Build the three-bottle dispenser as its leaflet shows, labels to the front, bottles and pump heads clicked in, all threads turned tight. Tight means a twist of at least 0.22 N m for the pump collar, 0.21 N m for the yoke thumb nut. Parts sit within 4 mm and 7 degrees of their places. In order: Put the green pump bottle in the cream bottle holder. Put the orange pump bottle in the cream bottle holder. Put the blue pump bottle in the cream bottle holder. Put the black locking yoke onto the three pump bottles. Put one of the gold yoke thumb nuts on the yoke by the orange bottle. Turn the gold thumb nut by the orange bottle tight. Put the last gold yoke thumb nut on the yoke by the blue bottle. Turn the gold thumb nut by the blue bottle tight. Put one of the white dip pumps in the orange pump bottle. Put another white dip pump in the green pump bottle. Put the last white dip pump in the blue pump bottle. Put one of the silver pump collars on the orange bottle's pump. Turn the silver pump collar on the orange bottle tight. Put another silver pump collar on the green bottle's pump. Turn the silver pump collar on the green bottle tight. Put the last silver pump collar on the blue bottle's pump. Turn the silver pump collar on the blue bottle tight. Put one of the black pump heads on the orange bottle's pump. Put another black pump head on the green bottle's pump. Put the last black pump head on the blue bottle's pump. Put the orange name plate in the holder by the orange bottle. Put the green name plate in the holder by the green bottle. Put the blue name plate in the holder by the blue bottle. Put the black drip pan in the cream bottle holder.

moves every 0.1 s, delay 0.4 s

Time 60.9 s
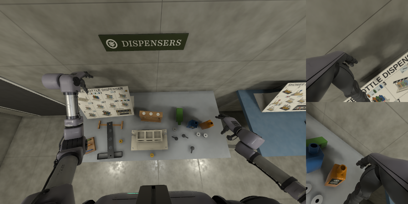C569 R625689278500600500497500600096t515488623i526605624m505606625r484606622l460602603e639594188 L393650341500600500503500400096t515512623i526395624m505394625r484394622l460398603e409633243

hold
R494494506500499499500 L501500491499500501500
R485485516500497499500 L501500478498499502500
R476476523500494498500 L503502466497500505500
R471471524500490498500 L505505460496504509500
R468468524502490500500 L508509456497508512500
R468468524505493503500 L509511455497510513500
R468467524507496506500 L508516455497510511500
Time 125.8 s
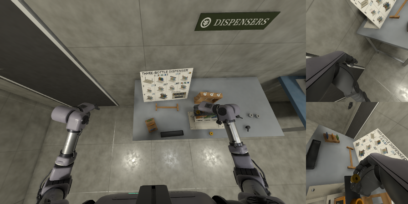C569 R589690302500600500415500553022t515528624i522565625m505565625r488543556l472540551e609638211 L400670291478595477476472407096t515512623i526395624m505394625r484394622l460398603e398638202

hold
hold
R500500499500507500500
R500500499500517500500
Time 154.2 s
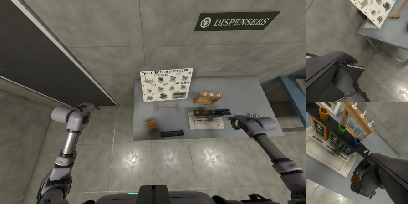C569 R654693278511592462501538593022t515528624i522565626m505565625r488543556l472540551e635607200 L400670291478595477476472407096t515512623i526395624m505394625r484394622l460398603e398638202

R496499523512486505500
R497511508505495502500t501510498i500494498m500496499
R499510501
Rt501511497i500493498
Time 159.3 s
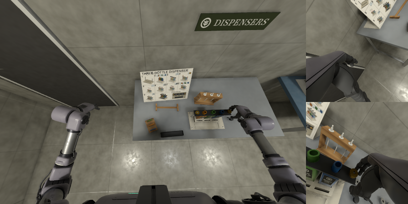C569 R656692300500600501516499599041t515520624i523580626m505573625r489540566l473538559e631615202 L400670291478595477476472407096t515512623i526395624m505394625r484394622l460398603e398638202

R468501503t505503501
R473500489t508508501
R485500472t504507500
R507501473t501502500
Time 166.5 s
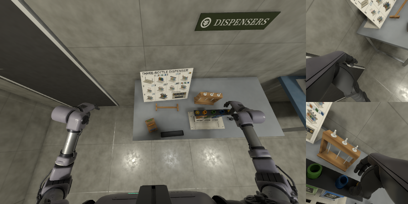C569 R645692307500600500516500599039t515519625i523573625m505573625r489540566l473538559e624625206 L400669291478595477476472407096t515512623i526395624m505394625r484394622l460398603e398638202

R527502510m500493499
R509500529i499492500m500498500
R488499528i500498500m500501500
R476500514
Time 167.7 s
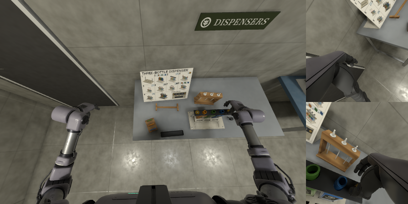C569 R646692310500600500516500599040t515519625i523573626m505573625r489540566l473538559e622626209 L400670291478595477476472407096t515512623i526395624m505394625r484394622l460398603e398638202

R510501489500480500500
R514500486500472500500
R513499488500470500500i500498500m500498500
R508498493500480501500i499494500m500495500
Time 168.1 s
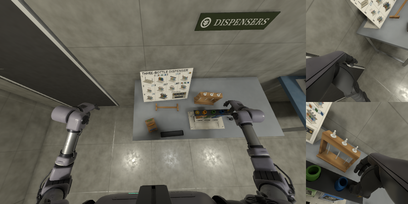C569 R646692310500600500516500599037t516521624i523573626m505573625r489540566l473538559e622626209 L400670291478595477476472407096t515512623i526395624m505394625r484394622l460398603e398638202

R502499498500493501500i499491500m500491500
Ri499489500m500490500
Ri499494500m500489500
Rt501511498i500495498m500496498r500500499
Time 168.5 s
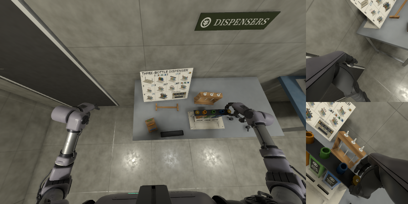C569 R650693305501600500484500599038t515520624i523573626m505573625r489540566l473538559e629618210 L400670291478595477476472407096t515512623i526395624m505394625r484394622l460398603e398638202

Rt502528492i499488495m500490494r500500497l500500498
Rt504541483i498480491m500483489
Rt505540480i498477490m500479488r500500497l500500497
Rt505541480i498474489m500477488r500500497
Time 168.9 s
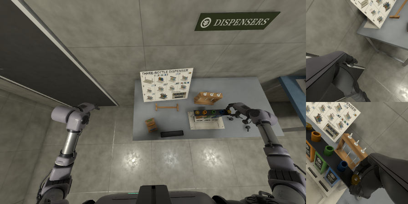C569 R651692304500600500473500596029t515521624i522565626m505564626r489540566l473538559e630617212 L400670291478595477476472407096t515512623i526395624m505394625r484394622l460398603e398638202

Rl500500498
Rr500500497l500500498
Ri498474489l500500498
R500499499500501500500r500501497l500501498
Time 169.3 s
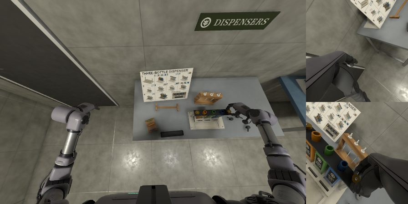C569 R651693304500600500473500596021t516529623i522565625m505564625r489541563l473538557e629617212 L400670291478595477476472407096t515512623i526395624m505394625r484394622l460398603e398638202

R501499499500507500500
R501500499500513500500m500477489r500501498l500501498
R501500499500516499500
R501499499500516499500r500501499l500501498
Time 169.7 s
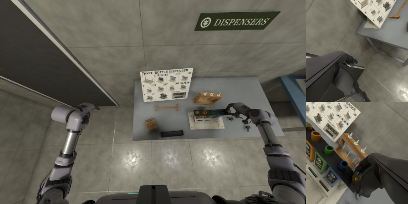C569 R651693304500600500473500596020t516529623i522564625m505564625r489541559l473538554e629617212 L400670291478595477476472407096t515512623i526395624m505394625r484394622l460398603e398638202

R501500499500517500500
R502500500500517500500
R502499500500517500500
R502499499500517499500t510541479l500501500
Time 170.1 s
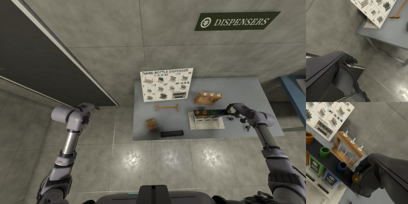C569 R651693304500600500488500599020t513529623i522564625m505564625r488542557l473539552e629618208 L400670291478595477476472407096t515512623i526395624m505394625r484394622l460398603e398638202

R502499499500517499500
R502499499500517500500
R502500499500518500500
R502499499500517499500
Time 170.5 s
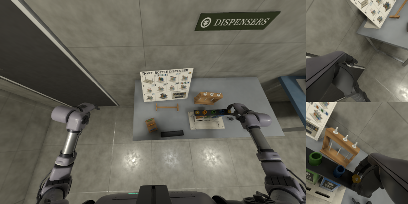C569 R651693304499600500512500599020t512529623i522563625m505564625r488543556l472540551e627620206 L400670291478595477476472407096t515512623i526395624m505394625r484394622l460398603e398638202

R502499499500513499500t512541479
R502499499500509500500
R502499499500507500500
R502499499499507499500
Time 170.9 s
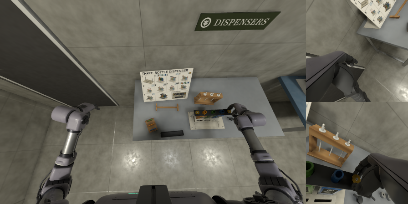C569 R651693304499600500536500593020t511529623i522563625m505564625r488543556l472541551e624624204 L400670291478595477476472407096t515512623i526395624m505394625r484394622l460398603e398638202

R502499499499507499500t514542479
R502499498500507500500
R502499498500507500500
R502500499500506500500
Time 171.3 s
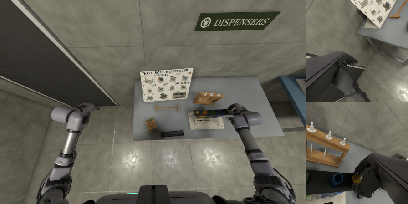C569 R651693305499600501548500588020t511529623i522563625m505564625r488543556l472541551e621627205 L400670291478595477476472407096t515512623i526395624m505394625r484394622l460398603e398638202

R502500499500507500500
R501499498500507500500t514542477
R501500500500499500500
R501500500
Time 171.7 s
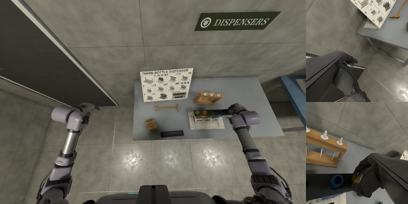C569 R651693305500600500555500583020t512528623i522563625m505564625r488543556l472541551e620628205 L400670291478595477476472407096t515512623i526395624m505394625r484394622l460398603e398638202

hold
hold
hold
Rt510533487i498481493m500483492
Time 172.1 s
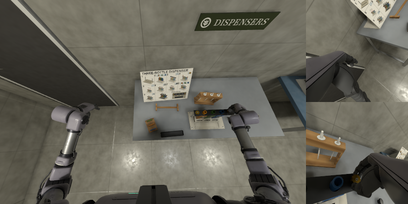C569 R651693305499600501558500582020t513528623i522563625m505564625r488543556l472541551e619629205 L400670291478595477476472407096t515512623i526395624m505394625r484394622l460398603e398638202

Rt504512497i499493498m500494498
Rt500499500i500501500m500500501
Rm500501500
Ri500501500
Rt501500500i500501500m500501499
Rt501498500i500502500m500503500
Rt501495500i501507500m500507500r500499503l500499502
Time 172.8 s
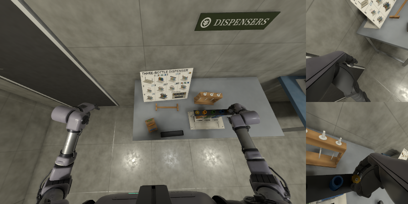C569 R651693305499600501557500582023t513526624i522564625m505565626r488543556l472541551e619629205 L400670291478595477476472407096t515512623i526395624m505394625r484394622l460398603e398638202

Rt501493500i501510500m500507500r500499505l501498505
Rt501496501i501506500r500499505l501498506
Ri500502500r500499505l500498505
Rt500501501i500499500r500499505l500499503
R500498500t500501500l500500502
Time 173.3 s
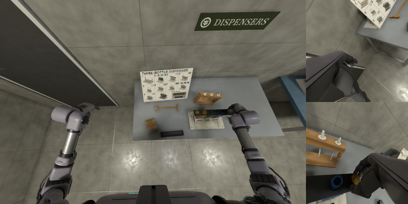C569 R651693305499600500557500582030t514523624i522568625m505569626r488542557l472540551e619629206 L400670291478595477476472407096t515512623i526395624m505394625r484394622l460398603e398638202

R499488500
R496477503t500503500i500498500m500498500l500500501
R482476517500501499500t500506500i500495500m500494500
R466481531501501499500
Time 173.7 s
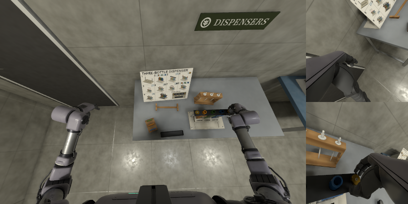C569 R651693305499600501557500582039t515519625i523574625m505574626r489541564l473538558e619629206 L400670291478595477476472407096t515512623i526395624m505394625r484394622l460398603e398638202

R454486540501502499500t500505500i500495500m500495500
R452487543501502499500t501510498i500495499m500495498l500500499
R452489543501502499500t500501500i500499500m500499500l500500501
R454490542501502499500t500499500i500499500l500500501
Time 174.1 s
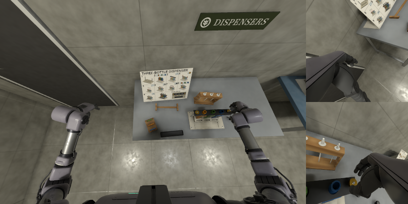C569 R650686306500600500558500582036t515521625i523572625m505573626r489540566l473538559e621627206 L400670291478595477476472407096t515512623i526395624m505394625r484394622l460398603e398638202

R454492541502502498500m500501501l500500501
R457495538502502498500
R469505526
R486513513
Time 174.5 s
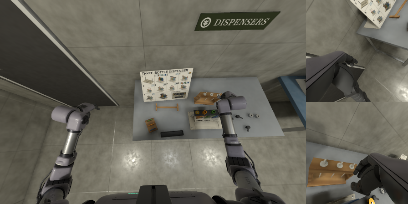C569 R631680323501600502560497580021t515530624i522566625m505565625r489540566l473538559e600641224 L400670291478595477476472407096t515512623i526395624m505394625r484394622l460398603e398638202

R497511503i500501500
R499504501
hold
hold
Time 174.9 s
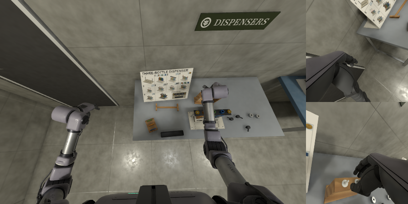C569 R611678341504600504562494578024t515527624i522566625m505566625r489540566l473538560e580644240 L400670291478595477476472407096t515512623i526395624m505394625r484394622l460398603e399638202

R500508500
R500517500
R500519500
R500516500t500502500i500499500m500498500
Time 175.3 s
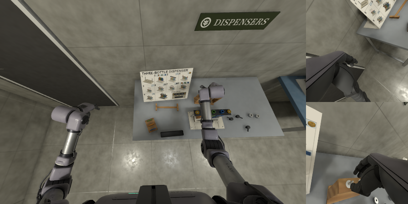C569 R610681342504600504562494578024t515527624i522567625m505566625r489540566l473538560e578644241 L400670291478595477476472407096t515512623i526395624m505394625r484394622l460398603e398638202

R500510500t500505500i500496500m500495500
Rm500495500
Rt500504500i500495500m500494500
Rt500504500i500495500m500494500
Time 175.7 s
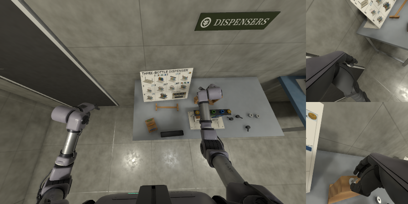C569 R610687342504600504562494578024t515527624i522567625m505566625r489540566l473538560e578644240 L400670291478595477476472407096t515512623i526395624m505394625r484394622l460398603e398638202

Rt500504500i500495500m500494500
Rt500504500i500495500m500494500
Rt500501500i500495500m500499499
Rt500499500i500495500
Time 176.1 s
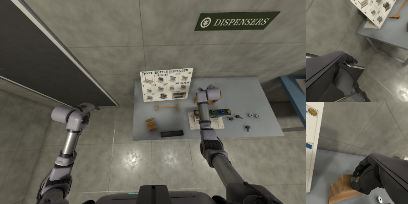C569 R610689342504600504562494578014t515532624i522562625m505560626r489540566l473538560e577644240 L400670291478595477476472407096t515512623i526395624m505394625r484394622l460398603e398638202

Ri500495500
Rt500503499i500499499m500498499
Rt501508498i500498499m500496499r500500499l500500498
R500499500r500500497
